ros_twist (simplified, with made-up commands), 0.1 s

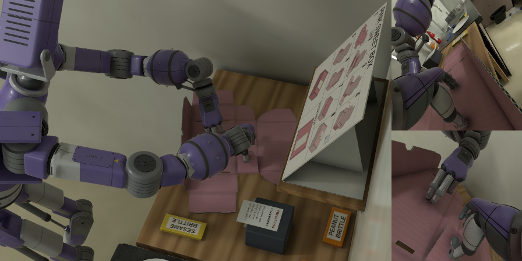R 686 -40 869, 29 6 -95, 16 98 11, 29, tips 16 17 107, 16 78 107, 6 43 74, -10 40 66. L 596 50 858, 22 -3 -98, 1 100 -3, 77, tips 14 0 124, 22 -91 126, 6 -93 126, -10 -41 64. Base. Camera 418 -1266 2304, 6 68 -73, 99 -13 -4

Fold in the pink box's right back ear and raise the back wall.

right_twist: {linear: {x: 0.000, y: 0.000, z: 0.000}, angular: {x: 0.00, y: 0.00, z: 0.00}}
right_gripper: {position: 0.029}
right_thumb: {thumb_x: 0.000, thumb_y: 0.000, thumb_z: 0.000}
right_index: {index_x: 0.000, index_y: 0.000, index_z: 0.000}
right_middle: {middle_x: 0.000, middle_y: 0.000, middle_z: 0.000}
right_ring: {ring_x: 0.000, ring_y: 0.000, ring_z: 0.000}
left_twist: {linear: {x: 0.000, y: 0.000, z: 0.000}, angular: {x: 0.00, y: 0.00, z: 0.00}}
left_gripper: {position: 0.076}
left_thumb: {thumb_x: 0.000, thumb_y: 0.000, thumb_z: 0.000}
left_index: {index_x: 0.000, index_y: 0.000, index_z: 0.000}
left_middle: {middle_x: 0.000, middle_y: 0.000, middle_z: 0.000}
left_ring: {ring_x: 0.000, ring_y: 0.000, ring_z: 0.000}
cmd_vel: {linear: {x: 0.000, y: 0.000}, angular: {z: 0.00}}
